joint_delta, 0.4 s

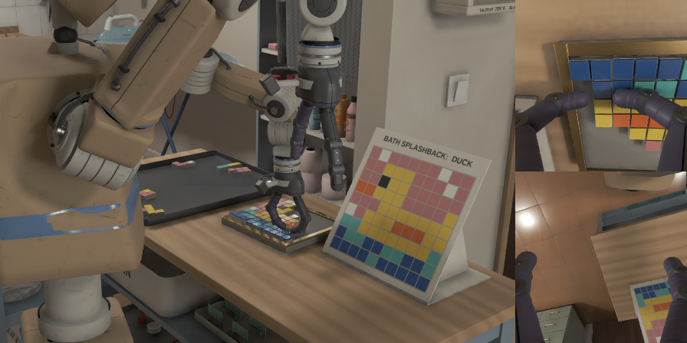R joints 155 29 -126 108 -77 51 67, 336 -270 357, 0 0 -100, 0 100 0, 126, tips 0 -74 146, 0 74 147. L joints 90 13 -115 54 -65 15 66, 504 227 28, 3 -5 -100, -37 93 -6, 22, tips 0 19 130, 0 -19 131. Torso joints 522. Base. Camera -92 -1208 688, 32 89 -32, 94 -34 1

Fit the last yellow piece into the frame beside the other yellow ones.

R500500500501500500501500i500500500 L549567545615445471556501t500500500i500500500 B500500500
